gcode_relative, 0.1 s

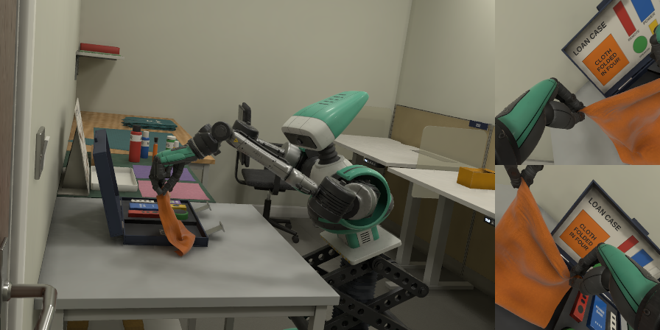R 712 107 123, 21 5 -98, 96 21 21, 0, tips 15 36 125, 25 48 125, 7 48 126, -10 43 56, -22 41 51. L 740 299 182, 20 -5 -98, -95 22 -20, 0, tips 14 -39 125, 24 -47 124, 5 -47 125, -10 -43 56, -22 -42 51. Base. Camera 917 1696 541, -27 -94 -19, -96 25 12

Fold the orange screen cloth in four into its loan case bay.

T1 G91 G1 X11.7 Y1.0 Z-11.4 A0.3 B-0.7 C-0.2 S0.0
T2 G91 G1 X14.8 Y0.6 Z-12.7 A-0.3 B-0.7 C0.0 S0.0
